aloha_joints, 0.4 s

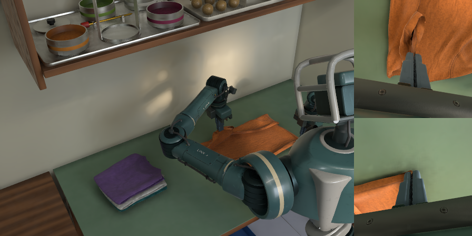R joints 88 59 -99 111 -91 76 -46, 420 -238 23, -1 10 -99, -99 -14 -1, 2. L joints 87 28 -79 86 -92 92 -25, 521 96 120, 5 -12 -99, -99 -13 -4, 2. Torso joints 316. Base. Camera -565 680 1075, 75 -28 -59, -38 -93 -4
[1.517, 0.496, -1.382, 1.500, -1.608, 1.598, -0.442, 0.02, 1.530, 1.024, -1.723, 1.940, -1.589, 1.328, -0.801, 0.02, 0.316, 0.000, 0.000, 0.000]

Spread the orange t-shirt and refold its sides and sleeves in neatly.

[1.557, 0.410, -1.370, 1.249, -1.604, 1.608, -0.604, 0.00, 1.530, 1.024, -1.723, 1.939, -1.588, 1.328, -0.802, 0.00, 0.316, 0.000, 0.000, 0.000]
